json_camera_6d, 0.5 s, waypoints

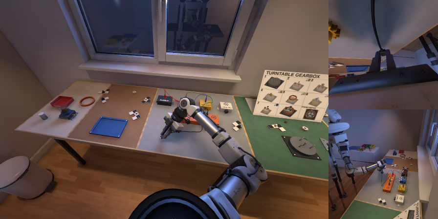R -1 145 726, -53 77 35, 49 61 -62, 16. Base. Head 10 44. Camera 1410, 0 -72 -69
{"arm": {"position": [-0.001, 0.145, 0.726], "rotation": [0.694, 0.165, 0.701, 0.485, 0.612, -0.625], "gripper": 0.016}, "base": [0.000, 0.000, 0.000], "head": [0.174, 0.768]}

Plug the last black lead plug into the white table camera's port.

{"arm": {"position": [-0.033, 0.018, 0.673], "rotation": [0.714, -0.172, 0.678, 0.610, 0.627, -0.484], "gripper": 0.000}, "base": [0.000, 0.000, 0.000], "head": [0.176, 0.769]}
